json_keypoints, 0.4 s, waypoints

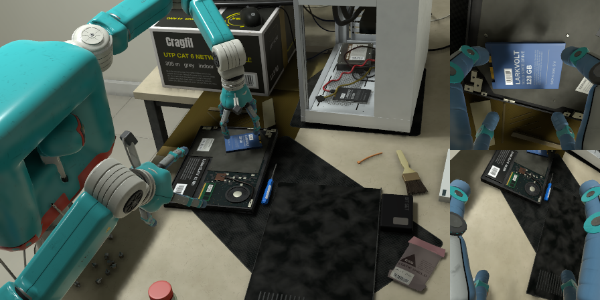R 434 -88 284, -11 75 -65, 95 -11 -29, 126, tips 0 -73 123, 72 0 123, 0 72 123, -72 0 123. L 372 398 82, 1 2 -100, -35 -94 -2, 93, tips 0 54 123, 53 0 123, 0 -52 123, -53 0 123. Camera 906 -751 936, -37 72 -59, 92 36 -14
{"right": {"points": [446.4, -178.5, 361.8, 364.0, -80.1, 304.6, 503.1, -96.3, 262.9], "thumb": [0.0, -72.5, 123.2], "index": [72.4, 0.0, 123.3], "middle": [0.0, 72.4, 123.3], "ring": [-72.4, 0.0, 123.3]}, "left": {"points": [371.1, 395.7, 201.7, 352.4, 345.4, 80.5, 391.7, 450.9, 83.0], "thumb": [0.0, 53.6, 122.9], "index": [53.2, 0.0, 123.1], "middle": [0.0, -52.4, 123.1], "ring": [-53.3, 0.0, 123.2]}}

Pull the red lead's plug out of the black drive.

{"right": {"points": [446.2, -178.5, 361.8, 363.8, -80.1, 304.6, 502.9, -96.3, 263.0]}, "left": {"points": [371.3, 396.1, 207.1, 356.8, 357.8, 86.2, 387.2, 439.2, 88.0], "thumb": [0.0, 44.0, 123.0], "index": [33.4, 0.0, 123.0], "middle": [0.0, -33.4, 123.1], "ring": [-33.4, 0.0, 123.1]}}
